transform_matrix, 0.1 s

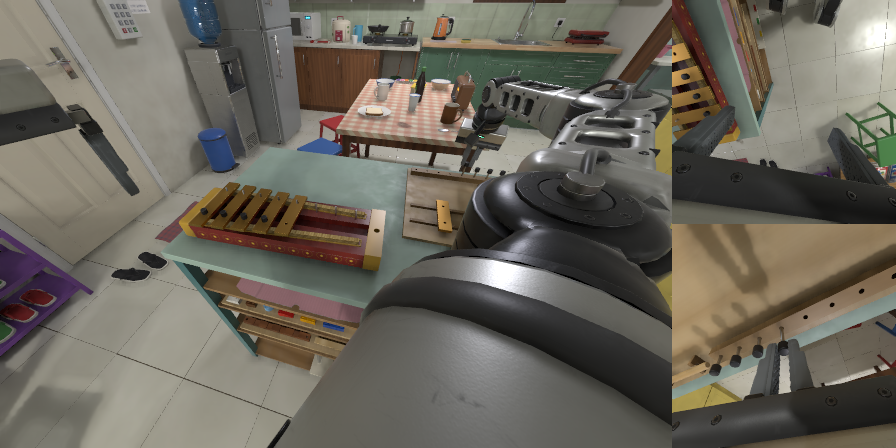R 178 -812 78, 5 -26 -97, 99 17 0, 12. L 428 -21 275, 0 0 -100, 0 100 0, 110. Base. Head -51 44. Camera 92 -63 429, 45 -55 -70, -77 -63 0
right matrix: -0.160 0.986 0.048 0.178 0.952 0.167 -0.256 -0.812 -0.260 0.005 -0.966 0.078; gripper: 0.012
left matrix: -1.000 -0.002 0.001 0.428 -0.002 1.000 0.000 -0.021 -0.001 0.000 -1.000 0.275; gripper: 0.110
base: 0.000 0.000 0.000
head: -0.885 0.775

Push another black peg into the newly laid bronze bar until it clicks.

right matrix: -0.168 0.984 0.050 0.186 0.951 0.176 -0.255 -0.795 -0.260 0.005 -0.966 0.104; gripper: 0.000
base: 0.000 0.000 0.001
